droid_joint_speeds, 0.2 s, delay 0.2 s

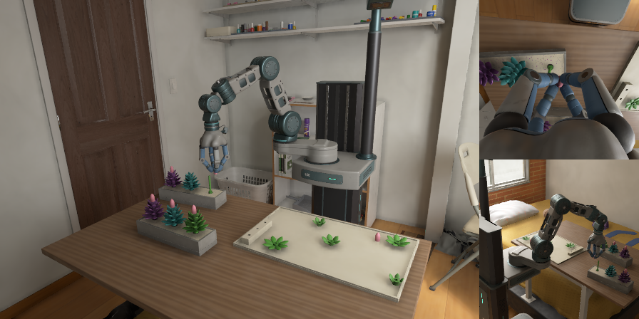R joints 76 -54 16 104 0 60 -72, 443 -301 163, 0 1 -100, 64 77 0, 11, tips 0 -14 158, 15 0 157, 0 15 158, -15 0 158. Torso joints 585. Base. Camera 1450 539 601, -78 -55 -30, -57 82 -4

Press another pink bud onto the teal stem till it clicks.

[-0.09, 0.49, 0.45, -0.74, 0.00, 0.28, -0.49, 1.00, 0.000, 0.000, 0.000, 0.000, 0.000, 0.000, 0.000, 0.000, 0.000, 0.000, 0.000, 0.000, 0.000, 0.000, 0.000, 0.00]
